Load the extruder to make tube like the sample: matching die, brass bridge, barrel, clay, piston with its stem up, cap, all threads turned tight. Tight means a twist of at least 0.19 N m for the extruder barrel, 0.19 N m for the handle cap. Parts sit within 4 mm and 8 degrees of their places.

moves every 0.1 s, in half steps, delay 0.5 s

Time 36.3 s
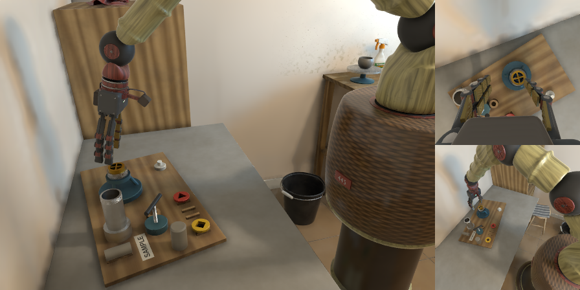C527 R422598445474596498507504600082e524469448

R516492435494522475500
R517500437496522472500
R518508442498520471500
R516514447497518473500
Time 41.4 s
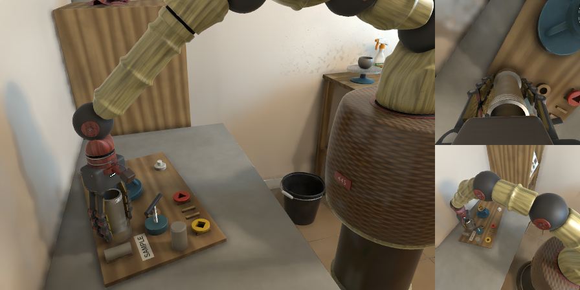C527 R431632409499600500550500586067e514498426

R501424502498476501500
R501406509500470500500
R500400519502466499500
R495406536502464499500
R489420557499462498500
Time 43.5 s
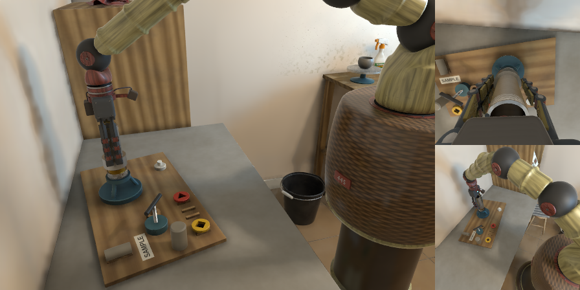C527 R420608455499600499465500594067e514488452

hold
R505494497
hold
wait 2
R502500499
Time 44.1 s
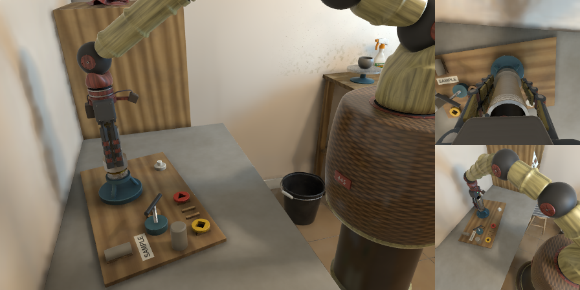C527 R420608455499600500465500594067e514489452

R502506499
R504512500
R504510500500496500500
R504504500500476500500
R503498498500452500500
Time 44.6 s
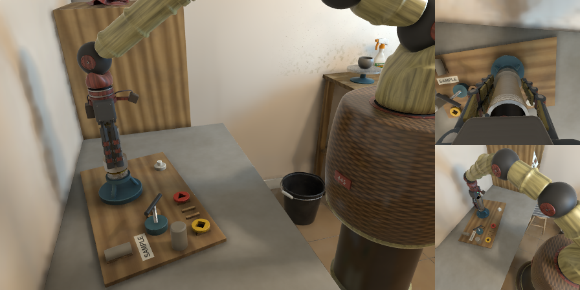C527 R420608454499600500465500594067e514489452

R503494498501420502500
R503494498501398502500
R504494500500386500500
R504494500500384500500
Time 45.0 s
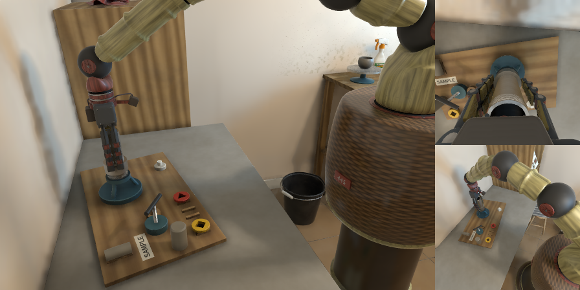C527 R420611454499600499464500593067e514491452

R503494501500384500500
R502494499500386500500
R502494499500384500500
R502494499499384503500
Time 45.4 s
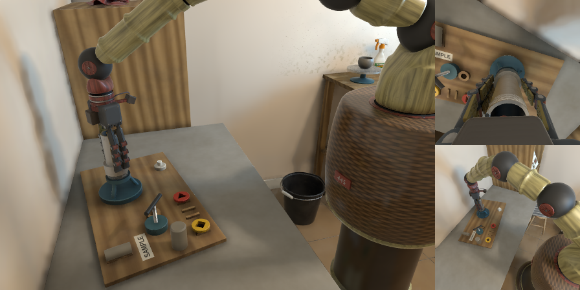C527 R420612454499600500423499564067e514491452

R502492499499384503500
R502492499501388502500
R500492500501406502500
R502494499501432502500
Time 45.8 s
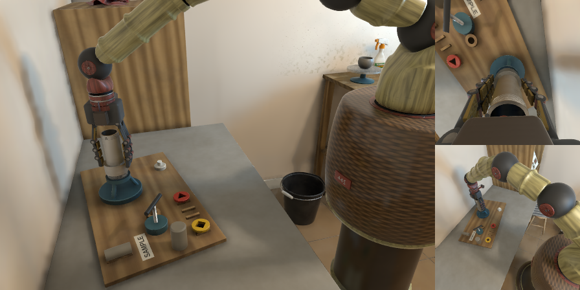C527 R420612454500600499403500477067e514492452

R502494499499462503500
hold
hold
hold
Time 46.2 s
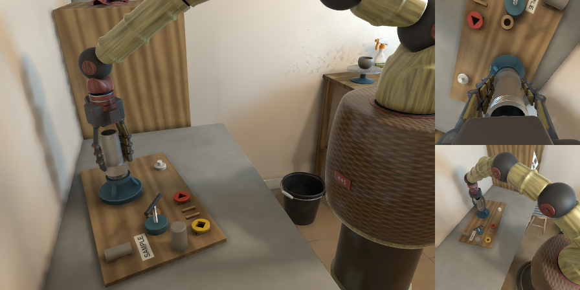C527 R420612454499600500442499419067e514491452

R502498499500500500500
R502502499
R503506498
R503506498501504502500
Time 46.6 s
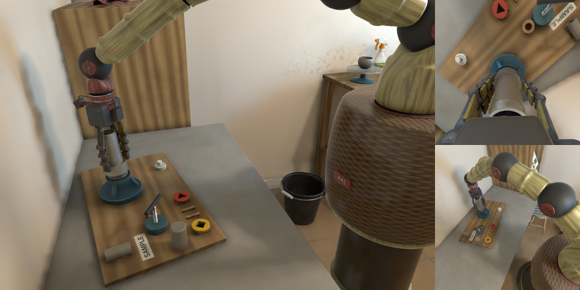C527 R420612454499600500471499404066e514491452

R503504498500524500500
R503504498498548501500
R503504498498580501500
R503504498498604501500
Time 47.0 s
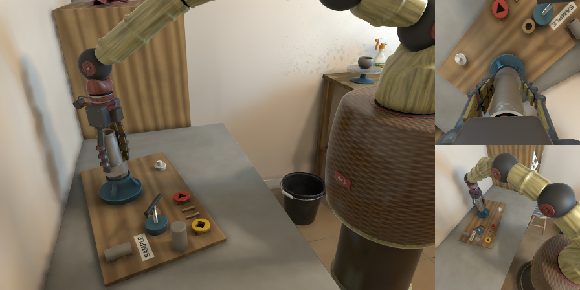C527 R420612455499600500471500404067e514492452

R503504498500616500500
R501502497500618500500
R501500497499618503500
R502502499499618503500
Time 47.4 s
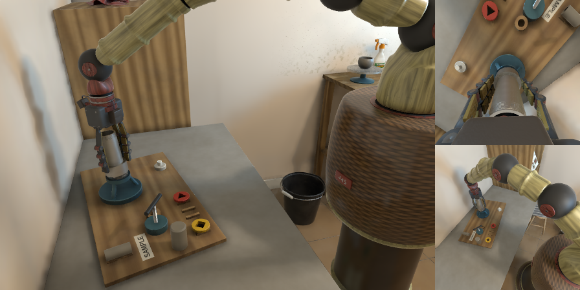C527 R420613455499600500443499418067e513493452

R502502499498618501500
R500500500500620500500
R500500500500620500500
R500500500500618500500
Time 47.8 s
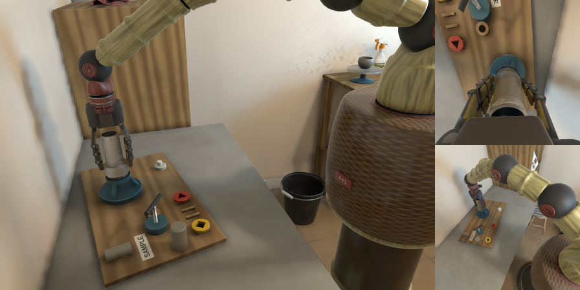C527 R420613454500600500403500475067e513493451

R502500499499618503500
R502500499501618502500
R501500497501618502500
R501500497501618502500
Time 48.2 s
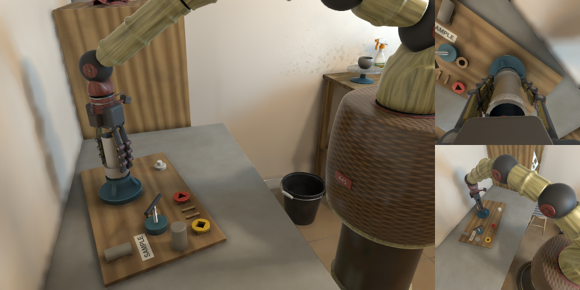C527 R420613454500600500423500564066e513494452

R501500497501618502500
R501500497501618502500
R501500497501618502500
R501500497503618501500
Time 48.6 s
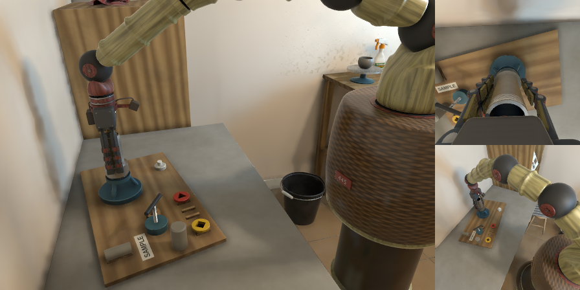C527 R420613455500600499495501600066e513494452

R501500497503618501500
R501500497502618499500
R500500496500618500500
R500500496500618500500
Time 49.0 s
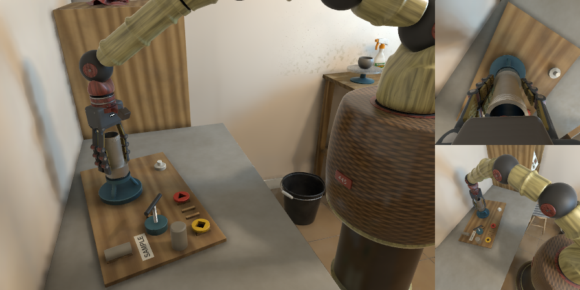C527 R420613455499600499570501571066e513494452

R500500496500618500500
R498500497500618500500
R498500497500620500500
R498500497500616500500
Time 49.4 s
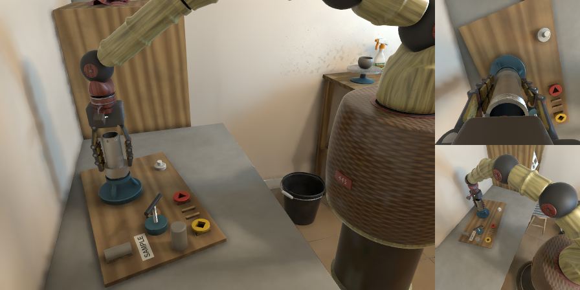C527 R421614455499600500600501496066e514493452

R498500497498596501500
R498500497499570503500
R498500497499538503500
hold
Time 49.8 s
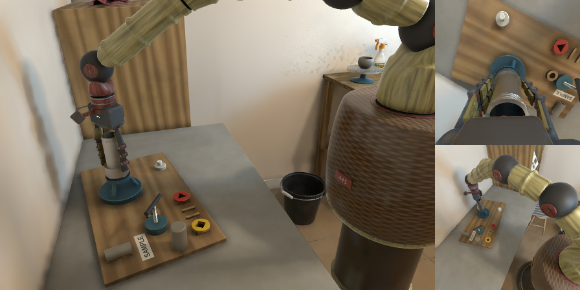C527 R421614455499600500564501423066e513494452

hold
R499498498499502503500
Re488504500
Re489504498
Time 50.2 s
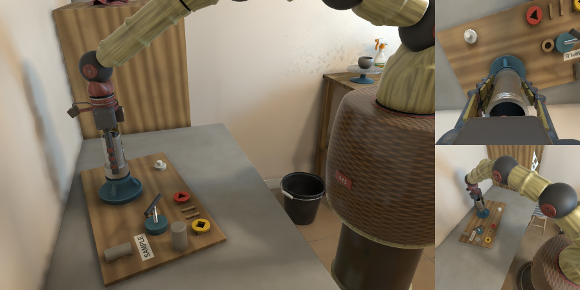C527 R421614454500600500518500402066e513494452

Re489506498
hold
hold
R498500497499498503512
hold
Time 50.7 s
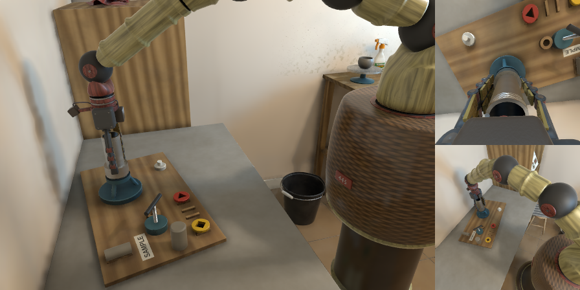C527 R421614454500600500517500401066e513494452

hold
hold
hold
hold
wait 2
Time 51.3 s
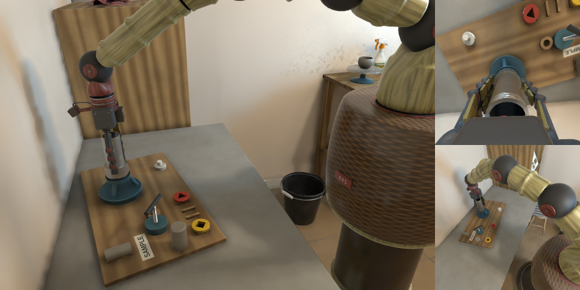C527 R421614454500600500518500402066e513494452

R507494500500498500500
R504498500500478500500
R502498499500452500500
R502498499500420500500
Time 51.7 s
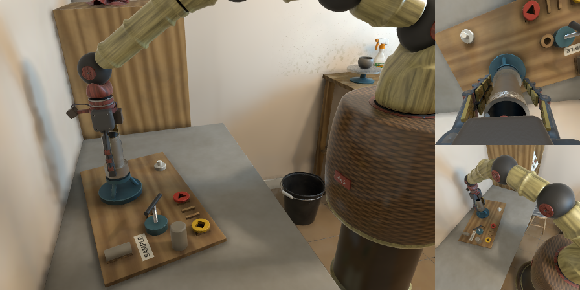C527 R419615454499600500518500402079e513494452

R504496500500396500500
R506496498500386500500
R504494500500384500500
R503496498500382500500
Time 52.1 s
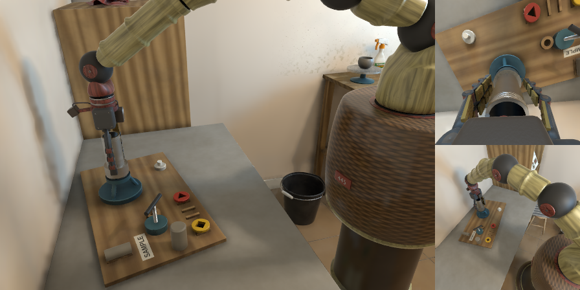C527 R420614454499600500523500403079e513493452

R503496498500382500500
R504498500500384500500
R504496500500384500500
R504494500500382500500
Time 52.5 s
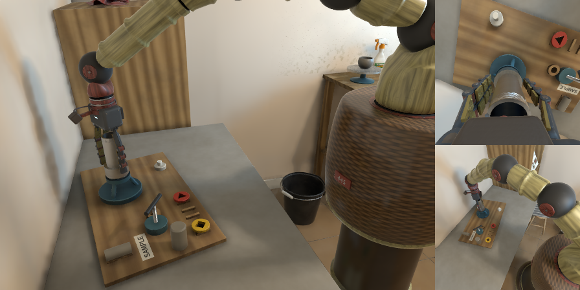C527 R420614454499600500578501438079e514493452

R503494498500382500500
R502496499500384500500
R503496501500384500500
R504496500500384500500
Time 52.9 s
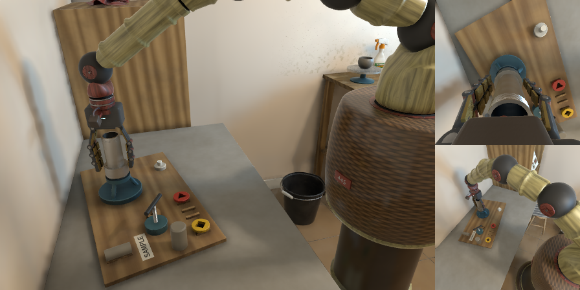C527 R420614454499600500599501516079e513494452

R504496500500382500500
R503496498500382500500
R503494498500382500500
R504496500500384500500
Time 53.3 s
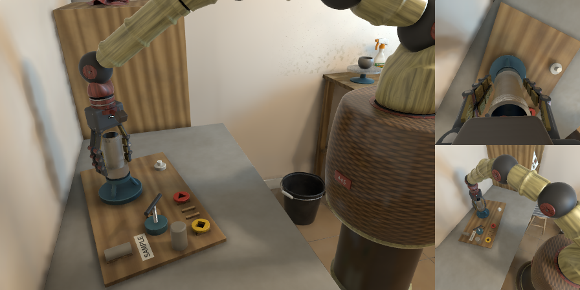C527 R420614454499600500554501584079e514494452

R504496500500384500500
R504496500500384500500
R503496498500382500500
R503496498500382500500
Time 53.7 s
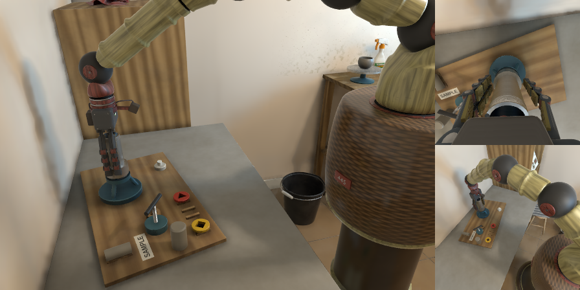C527 R420614454499600500464500593079e514494452

R503496498500384500500
R504496500498384501500
R504494500498382501500
R504494500500382500500
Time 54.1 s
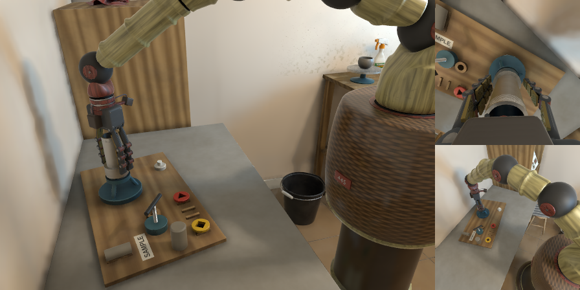C527 R420614455499600500411499546079e514494452

R503494498500388500500
R503496498500406500500
R502496499500432500500
R504496500500462500500
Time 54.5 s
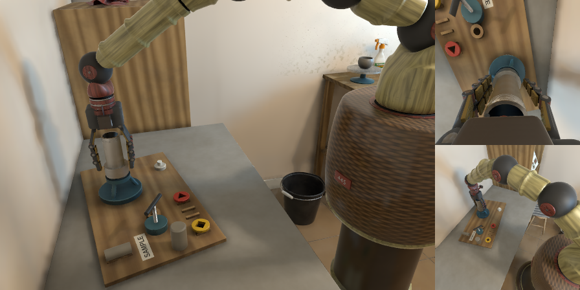C527 R420614454499600499411499455079e514494452

hold
hold
R502494499501502502477
hold
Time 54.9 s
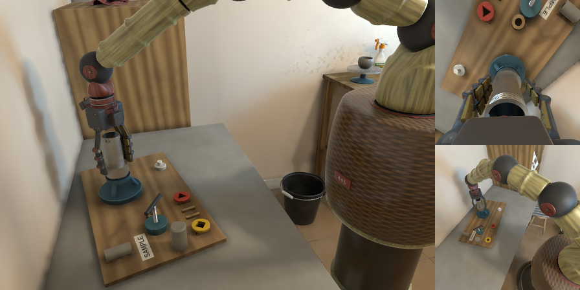C527 R420614454499600500458499409079e514494452

R503496498
hold
hold
hold
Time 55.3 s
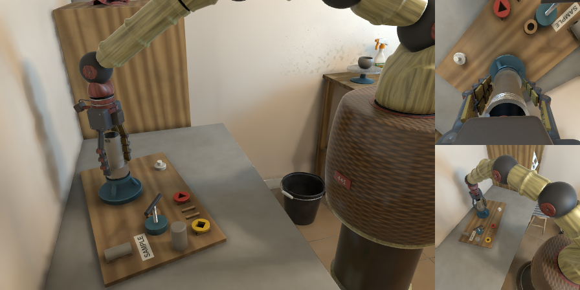C527 R420614455500600500474500404079e514494452

hold
hold
hold
hold
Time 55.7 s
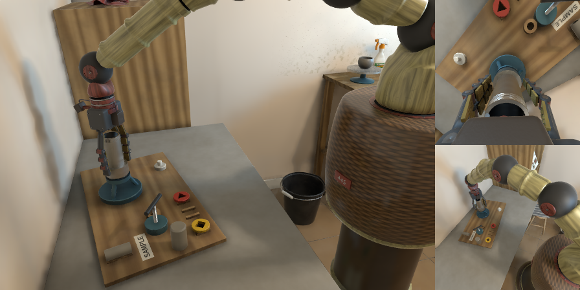C527 R420614454499600500473500404077e514494452

R503496498498504501500
R503496498498522501500
R503496498498548501500
R503496498498580501500
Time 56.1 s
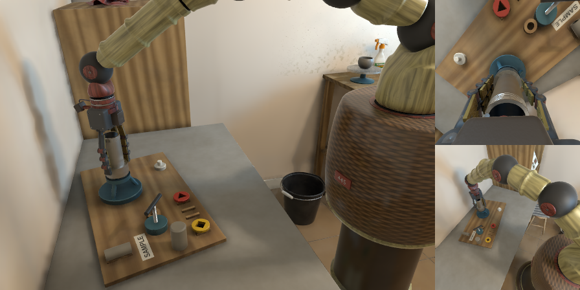C527 R420614455499600500473500404067e514494452

R503496498498602501500
R503496498498614501500
R503496498500616500500
R503496498500618500500
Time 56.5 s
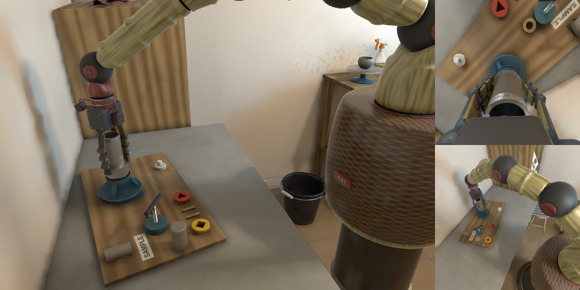C527 R420614455499600500463500407067e514494452

R502496496500618500500
R501496497500618500500
R501496497501616502500
R501496497501616502500
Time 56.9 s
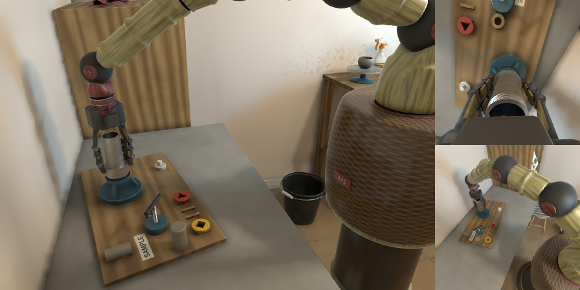C527 R420614455499600500416499446067e514494452

R501496497501616502500
R501496497499618503500
R501496497499618503500
R501496497501618502500
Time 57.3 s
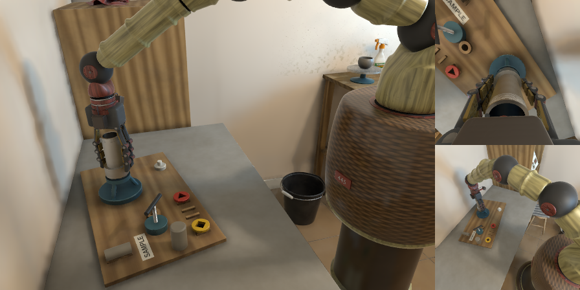C527 R420614455499600500403500526067e514494452

R499496498501616502500
R499496498501616502500
R500496500501616502500
R500496500503618501500
